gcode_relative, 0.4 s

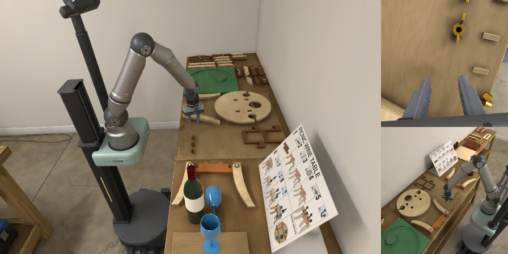R 406 151 60, -2 -7 -100, -95 -31 4, 36. Base. Camera 501 -976 929, -8 78 -62, 100 4 -8

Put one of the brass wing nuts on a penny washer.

G91 G1 X-5.7 Y-67.7 Z-7.8 A3.6 B-0.9 C4.1 S35.9
